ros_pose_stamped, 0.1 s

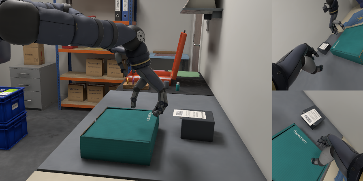R 641 -25 132, -28 -2 -96, 94 18 -28, 55, tips 15 11 124, 21 82 126, 4 82 125, -13 83 122, -27 84 110. L 546 274 191, 35 -24 -91, -75 51 -42, 20, tips 15 -21 124, 15 -70 125, 6 -43 75, -10 -40 66, -22 -39 60. Base. Camera 708 -820 386, -12 96 -24, 99 13 3
right_pose: {position: {x: 0.6413, y: -0.0245, z: 0.1319}, orientation: {x: -0.632, y: -0.761, z: 0.098, w: 0.105}}
right_gripper: {position: 0.0551}
right_thumb: {thumb_x: 0.0152, thumb_y: 0.0115, thumb_z: 0.1244}
right_index: {index_x: 0.0215, index_y: 0.0816, index_z: 0.1256}
right_middle: {middle_x: 0.0040, middle_y: 0.0816, middle_z: 0.1253}
right_ring: {ring_x: -0.0128, ring_y: 0.0827, ring_z: 0.1216}
right_little: {little_x: -0.0274, little_y: 0.0841, little_z: 0.1095}
left_pose: {position: {x: 0.5460, y: 0.2741, z: 0.1913}, orientation: {x: -0.457, y: 0.863, z: -0.191, w: 0.102}}
left_gripper: {position: 0.0204}
left_thumb: {thumb_x: 0.0147, thumb_y: -0.0213, thumb_z: 0.1245}
left_index: {index_x: 0.0150, index_y: -0.0703, index_z: 0.1254}
left_middle: {middle_x: 0.0060, middle_y: -0.0432, middle_z: 0.0745}
left_ring: {ring_x: -0.0097, ring_y: -0.0401, ring_z: 0.0662}
left_little: {little_x: -0.0215, little_y: -0.0392, little_z: 0.0600}
base: {forward: 0.0000, left: 0.0000, turn_left: 0.000}

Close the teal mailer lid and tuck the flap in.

right_pose: {position: {x: 0.6608, y: -0.0072, z: 0.1160}, orientation: {x: -0.701, y: -0.692, z: 0.117, w: 0.123}}
right_thumb: {thumb_x: 0.0151, thumb_y: 0.0117, thumb_z: 0.1244}
right_middle: {middle_x: 0.0040, middle_y: 0.0813, middle_z: 0.1253}
right_ring: {ring_x: -0.0128, ring_y: 0.0829, ring_z: 0.1216}
right_little: {little_x: -0.0273, little_y: 0.0834, little_z: 0.1094}
left_pose: {position: {x: 0.5459, y: 0.2742, z: 0.1911}, orientation: {x: -0.457, y: 0.863, z: -0.192, w: 0.101}}
left_gripper: {position: 0.0174}
left_thumb: {thumb_x: 0.0148, thumb_y: -0.0239, thumb_z: 0.1245}
left_index: {index_x: 0.0150, index_y: -0.0677, index_z: 0.1254}
left_middle: {middle_x: 0.0060, middle_y: -0.0441, middle_z: 0.0755}
left_ring: {ring_x: -0.0100, ring_y: -0.0400, ring_z: 0.0667}
left_little: {little_x: -0.0214, little_y: -0.0386, little_z: 0.0607}
